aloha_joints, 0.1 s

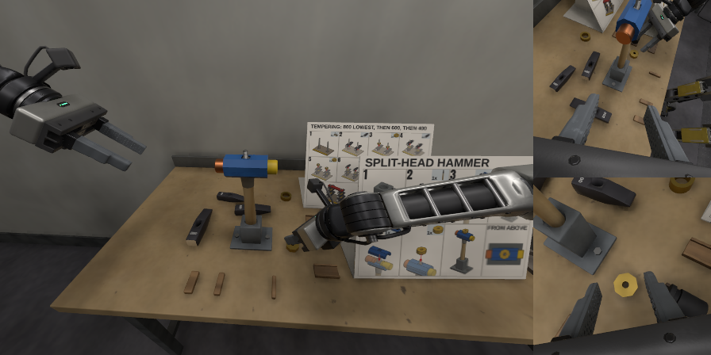R joints 94 62 -114 137 -136 54 63, 397 -159 76, 51 26 -82, 46 -89 0, 52. L joints 75 44 -41 84 113 -100 133, 473 171 302, -5 -71 -70, -100 6 0, 55. Torso joints 330. Base. Head -12 35. Camera 126 -18 460, 80 -17 -57, -21 -98 0
[1.317, 0.768, -0.714, 1.474, 1.969, -1.739, 2.328, 0.50, 1.641, 1.089, -1.988, 2.389, -2.371, 0.951, 1.101, 0.47, 0.330, 0.000, 0.000, 0.000, -0.210, 0.612]

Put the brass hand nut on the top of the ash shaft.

[1.320, 0.767, -0.714, 1.472, 1.969, -1.741, 2.329, 0.50, 1.615, 1.048, -2.039, 2.352, -2.456, 0.922, 1.166, 0.47, 0.329, 0.000, 0.000, 0.000, -0.207, 0.612]
